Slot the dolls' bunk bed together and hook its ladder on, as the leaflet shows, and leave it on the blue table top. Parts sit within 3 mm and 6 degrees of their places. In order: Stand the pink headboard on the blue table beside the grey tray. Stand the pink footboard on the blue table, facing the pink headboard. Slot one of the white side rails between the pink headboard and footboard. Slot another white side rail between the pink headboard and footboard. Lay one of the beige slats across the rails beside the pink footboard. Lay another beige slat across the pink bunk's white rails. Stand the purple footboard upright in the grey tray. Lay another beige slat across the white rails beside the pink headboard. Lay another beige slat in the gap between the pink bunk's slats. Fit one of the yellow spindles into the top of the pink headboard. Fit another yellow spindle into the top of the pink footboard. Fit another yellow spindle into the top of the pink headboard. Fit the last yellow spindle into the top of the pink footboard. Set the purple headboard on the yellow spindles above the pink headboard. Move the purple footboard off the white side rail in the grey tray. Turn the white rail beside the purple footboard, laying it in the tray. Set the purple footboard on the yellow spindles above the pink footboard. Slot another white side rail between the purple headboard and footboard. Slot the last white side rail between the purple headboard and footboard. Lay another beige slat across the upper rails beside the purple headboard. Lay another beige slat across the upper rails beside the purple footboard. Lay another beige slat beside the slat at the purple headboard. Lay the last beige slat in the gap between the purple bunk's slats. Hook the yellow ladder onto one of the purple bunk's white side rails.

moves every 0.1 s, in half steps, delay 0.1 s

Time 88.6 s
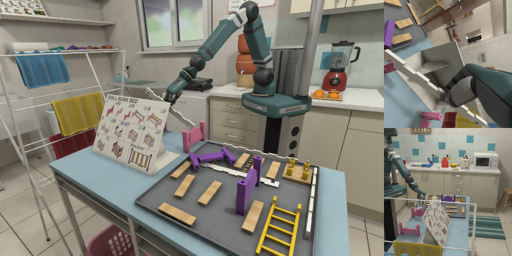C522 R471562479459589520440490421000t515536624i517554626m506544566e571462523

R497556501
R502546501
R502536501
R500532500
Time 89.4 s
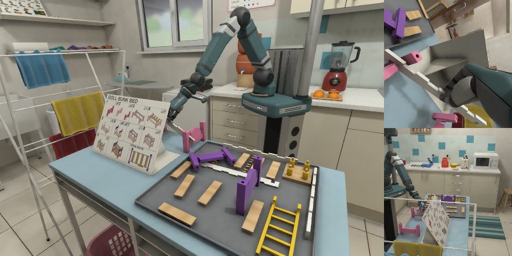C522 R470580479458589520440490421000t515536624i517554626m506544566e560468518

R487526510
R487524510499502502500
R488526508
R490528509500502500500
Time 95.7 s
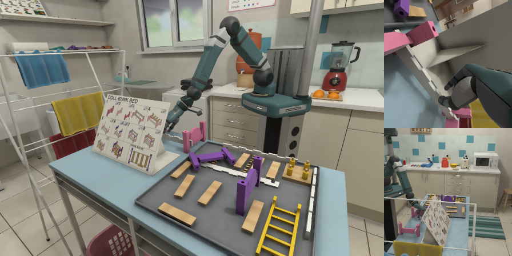C522 R465595483459589521436489424008t516530624i515563625m507543574e548478515

R566458472493502486500t500503499i500496499m500501500
R579454466492502483500t500510497i501491497m500500498
R589460464490502483500t499498501i499503501m500500501
R595470460491502481500t499494502i499507502
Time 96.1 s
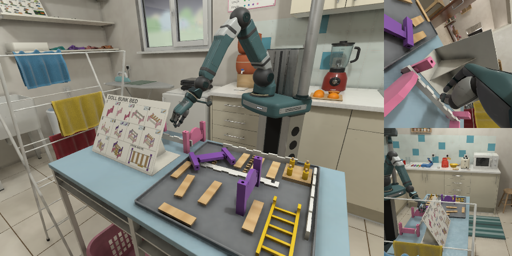C522 R481585477468593516435490425000t516538622i517554622m507544572e560469517

R597484456492500479500m500500502
R599494455492500479500
R599502455493500480500
R599506455494498478500
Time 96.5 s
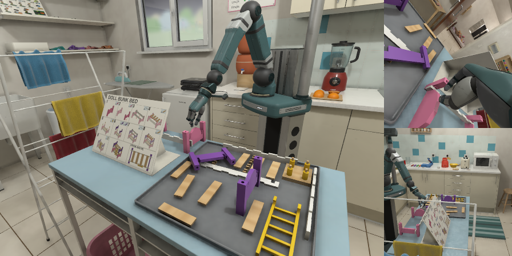C522 R502582468482598510433495426007t515531624i516562625m507544574e572463518

R600512454496498479500
R600518454496498479500
R600522454498498480500
R600524454498496480500
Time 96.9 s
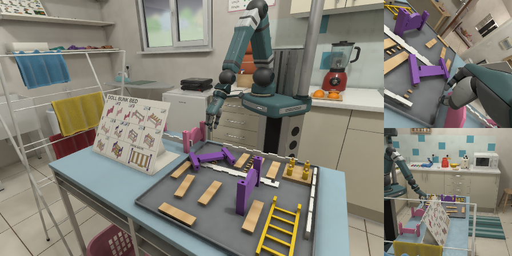C522 R524585459497600506434503425007t515531624i516562625m507544574e579461516

R600528454500494480500
R600530454501494483500
R600532454502494481500
R600530454503494482500
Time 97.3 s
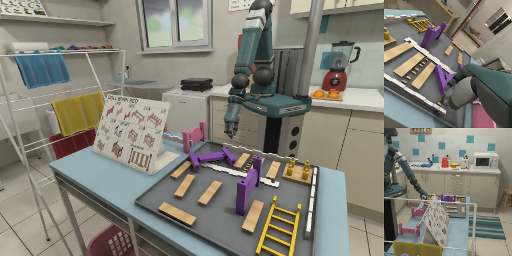C522 R545591450510599507438511422007t515531624i516562625m507544574e582462511

R596528454503494484500
R590526458504496486500
R570522469505496489500
R551514478503498493500
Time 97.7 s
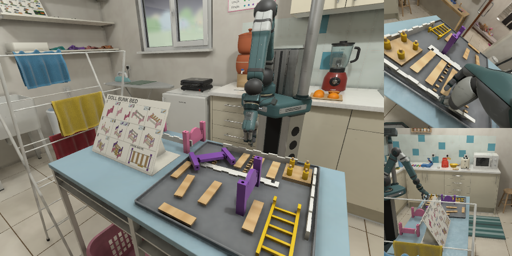C522 R563597442520597511443521421007t515531624i516562625m507544574e585464503

R530508487
hold
hold
R503500499500500500500
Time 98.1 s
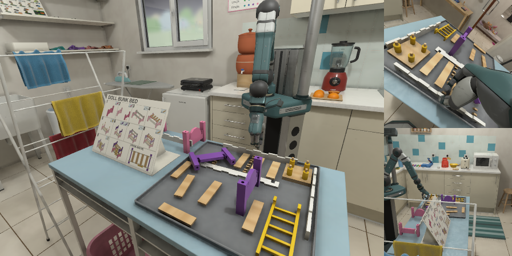C522 R568599440523597512444523420007t515531624i516562625m507544574e586465500

hold
R500500500
R500510500
R500528500
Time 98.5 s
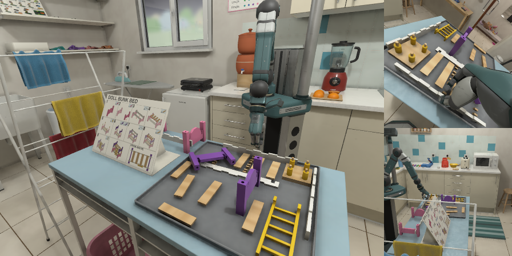C522 R569599440523597512444523420007t515531624i516562625m507544574e586465500

R500536500
R500532500
R499520502
R499508502
